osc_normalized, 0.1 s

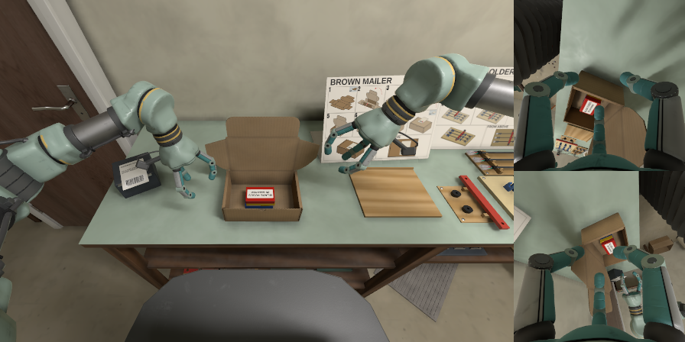R 498 -215 1060, 4 46 -89, -58 74 35, 50, tips 0 -34 146, 28 16 147, -29 17 147. L 483 168 981, -8 -21 -98, 60 77 -21, 69, tips 0 43 147, 37 -21 146, -37 -21 146. Base. Head 0 49. Camera 104 -2 1461, 66 0 -75, 0 -100 0

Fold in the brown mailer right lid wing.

[0.092, 0.057, 0.039, 0.188, -0.022, 0.002, 0.41, 0.000, 0.000, 0.000, 0.000, 0.000, 0.000, 0.000, 0.000, 0.000, 0.006, -0.055, -0.037, -0.086, 0.046, 0.153, 0.02, 0.000, 0.000, 0.000, 0.000, 0.000, 0.000, 0.000, 0.000, 0.000, 0.000, 0.000, 0.000, 0.000, 0.000]
